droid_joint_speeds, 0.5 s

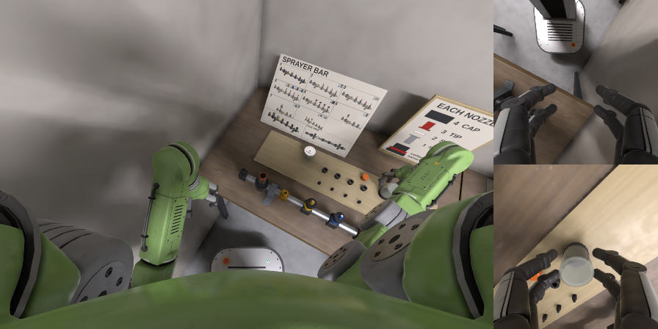R joints 51 -2 59 35 144 111 -108, 368 -554 55, 0 1 -100, -94 -35 0, 52, tips 18 -34 147, 18 33 147, -18 34 147, -18 -34 147. L joints -13 -52 63 107 105 164 28, 297 149 167, 0 1 -100, -1 100 1, 60, tips 18 38 147, 18 -38 147, -18 -38 147, -18 38 147. Torso joints 834. Base. Head 0 63. Camera 95 -2 810, 45 0 -89, 0 -100 0

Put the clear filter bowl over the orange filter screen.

[0.00, 0.01, -0.02, 0.00, 0.01, -0.02, 0.01, 0.83, 0.000, 0.024, -0.003, 0.000, -0.029, -0.004, 0.000, -0.027, -0.004, 0.000, 0.029, -0.004, 0.00, 0.00, 0.00, 0.00, 0.00, 0.00, 0.00, 0.53, 0.000, 0.000, 0.000, 0.000, 0.000, 0.000, 0.000, 0.000, 0.000, 0.000, 0.000, 0.000, 0.000, 0.000, 0.000, 0.000, 0.00, 0.00]
